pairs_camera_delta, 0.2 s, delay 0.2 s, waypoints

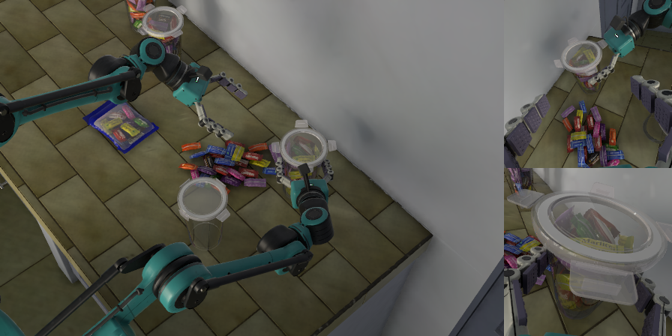R 125 -16 1725, -7 -56 82, 100 -5 6, 96. L -33 -122 1614, 78 51 38, -25 79 -56, 116. Camera 1549, 2 -57 -82

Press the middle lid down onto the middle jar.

R: position x=+23 y=-20 z=+15 rotation rx=-0.2 ry=+6.1 rz=+8.9 grip=-9 | L: position x=+1 y=+1 z=+0 rotation rx=+0.1 ry=+0.3 rz=+0.4
